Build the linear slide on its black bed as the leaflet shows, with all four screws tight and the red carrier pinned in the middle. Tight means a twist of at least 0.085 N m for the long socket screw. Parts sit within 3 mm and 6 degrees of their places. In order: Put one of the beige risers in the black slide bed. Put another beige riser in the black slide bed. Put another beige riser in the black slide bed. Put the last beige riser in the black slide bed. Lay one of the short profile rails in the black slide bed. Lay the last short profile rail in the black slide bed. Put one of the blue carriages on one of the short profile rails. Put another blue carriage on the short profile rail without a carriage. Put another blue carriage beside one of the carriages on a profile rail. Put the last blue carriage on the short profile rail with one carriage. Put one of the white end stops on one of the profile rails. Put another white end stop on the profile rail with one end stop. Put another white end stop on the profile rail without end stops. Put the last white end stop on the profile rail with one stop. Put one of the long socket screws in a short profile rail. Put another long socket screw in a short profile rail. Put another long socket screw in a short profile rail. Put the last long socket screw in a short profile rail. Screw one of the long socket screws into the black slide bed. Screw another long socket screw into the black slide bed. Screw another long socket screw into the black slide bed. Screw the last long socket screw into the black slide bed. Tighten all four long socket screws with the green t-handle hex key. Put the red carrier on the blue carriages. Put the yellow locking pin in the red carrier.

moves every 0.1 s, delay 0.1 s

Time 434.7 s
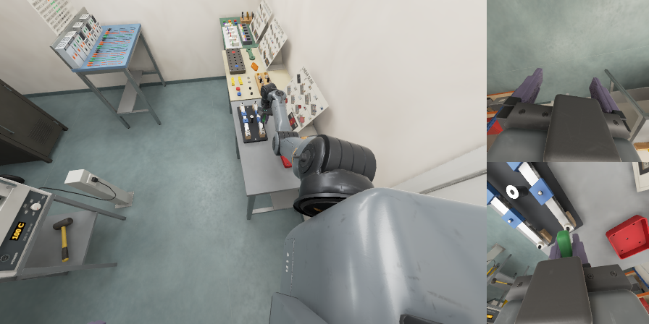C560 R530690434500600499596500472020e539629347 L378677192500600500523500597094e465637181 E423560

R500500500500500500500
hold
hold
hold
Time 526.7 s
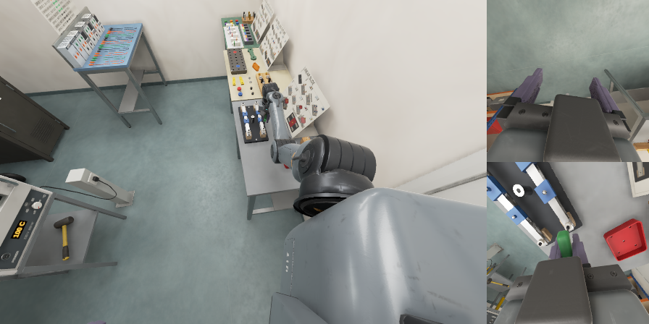C560 R532687433500600503597500476020e537634341 L378677192500600500523500597094e465637181 E423560

R500503500
R500502500
hold
hold
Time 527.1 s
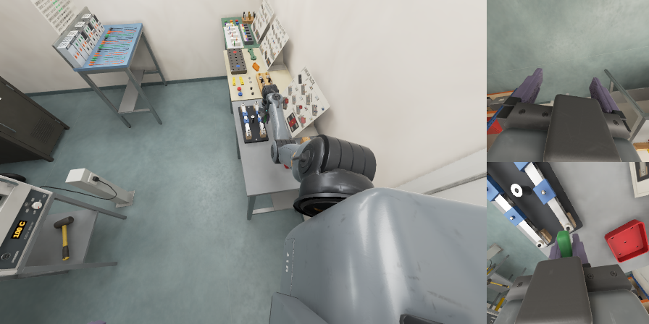C560 R531688433500600503597500476020e537634341 L378677192500600500523500597094e465637181 E423560

hold
R500500500
R500501500
hold
R500501500
R500502500
hold
R500500500
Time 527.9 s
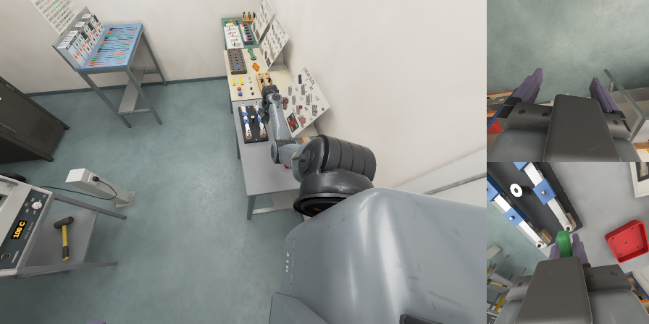C560 R531689433500600503597500476020e537634341 L378677192500600500523500597094e465637181 E423560

hold
hold
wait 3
R500498500
R500496500
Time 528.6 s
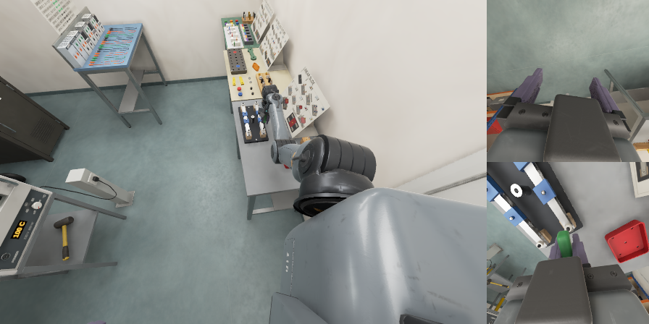C560 R531689433500600503597500476020e537634341 L378677192500600500523500597094e465637181 E423560

hold
hold
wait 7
R500499500
hold
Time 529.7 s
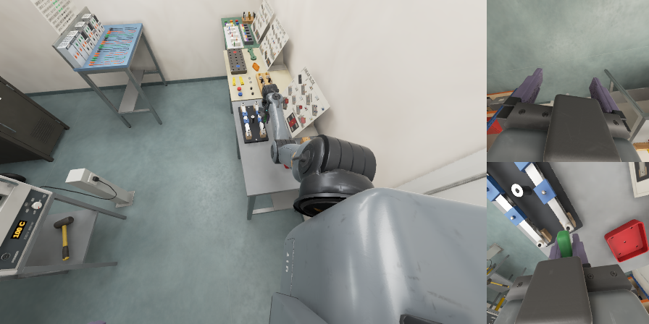C560 R531688433500600503597500476020e537634341 L378677192500600500523500597094e465637181 E423560

R500499500
hold
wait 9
R500501501
R500502501
